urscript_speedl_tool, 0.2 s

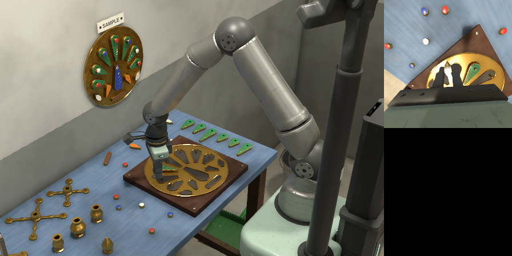R -107 1050 1326, 0 100 1, -30 -1 95, 17. Camera 1124, 0 55 83, 100 0 0

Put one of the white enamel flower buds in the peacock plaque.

speedl(in_tool([-0.187, -0.157, 0.011, 0.00, 0.01, 0.76]), a=5)
rq_move(255)
